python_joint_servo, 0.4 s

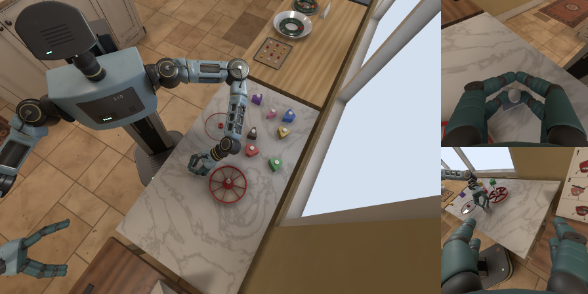R joints 58 54 -27 82 -64 90 -123, 535 -239 298, 16 83 -53, 88 -36 -30, 112, tips 19 -66 131, 19 66 131, -19 66 131, -19 -66 131. L joints 65 79 -86 111 133 -57 4, 388 192 80, -6 -78 -62, -100 9 0, 0, tips 19 8 128, 19 -5 126, -19 -16 130, -19 16 130. Torso joints 655. Base. Camera 672 195 946, -35 16 -92, 39 92 1
right.servo_j([1.007, 0.938, -0.475, 1.438, -1.124, 1.570, -2.142])
right.gripper.move(0.112)
right.move_thumb(0.019, -0.066, 0.131)
right.move_index(0.019, 0.066, 0.131)
right.move_middle(-0.019, 0.066, 0.131)
right.move_ring(-0.019, -0.066, 0.131)
left.servo_j([1.141, 1.380, -1.495, 1.938, 2.315, -0.998, 0.067])
left.gripper.move(0.000)
left.move_thumb(0.019, 0.008, 0.128)
left.move_index(0.019, -0.005, 0.126)
left.move_middle(-0.019, -0.016, 0.130)
left.move_ring(-0.019, 0.016, 0.130)
torso.move(0.655)
base.move(0.000, 0.000, 0.000)

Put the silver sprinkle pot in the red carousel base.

right.servo_j([1.005, 0.939, -0.474, 1.440, -1.123, 1.570, -2.142])
left.servo_j([1.152, 1.306, -1.506, 1.854, 2.310, -1.102, -0.013])
left.gripper.move(0.022)
left.move_thumb(0.019, 0.020, 0.131)
left.move_index(0.019, -0.020, 0.131)
left.move_middle(-0.019, -0.020, 0.131)
left.move_ring(-0.019, 0.020, 0.131)
